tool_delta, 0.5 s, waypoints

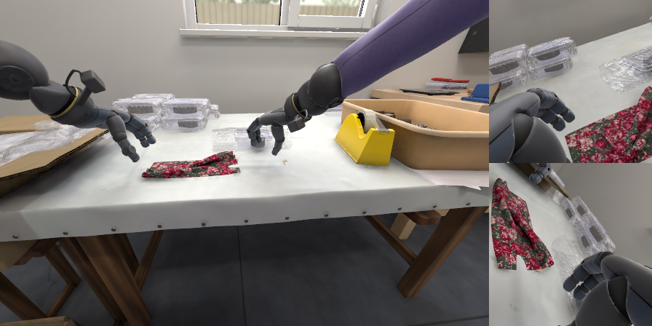R 56 179 441, -6 97 26, -74 -21 64, 45, tips 16 11 106, 26 71 107, 7 71 107. L -231 155 371, 42 91 6, 13 0 -99, 68, tips 17 1 105, 26 -82 106, 7 -82 106. Head -6 27. Camera 989, 0 47 89, 100 0 0

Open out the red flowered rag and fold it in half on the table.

R555512488520503545501t500500500i500500500m500500500 L500500500500500500499t500499500i500500500m500500500
